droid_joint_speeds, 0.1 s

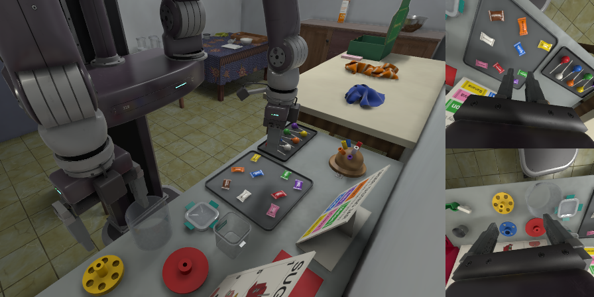R joints 15 15 29 126 3 10 -18, 310 -255 139, 0 1 -100, 0 100 1, 94. L joints -9 30 23 107 0 20 24, 409 134 118, 0 0 -100, -27 96 0, 27. Torso joints 614. Base. Camera 608 -345 468, -49 64 -59, 80 60 0

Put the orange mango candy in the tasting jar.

[0.28, 0.04, 0.00, -0.08, 0.02, 0.04, -0.31, 0.00, -0.36, 0.02, 0.32, 0.30, -0.18, -0.62, 1.17, 0.71, 0.000, 0.000, 0.000, 0.00]
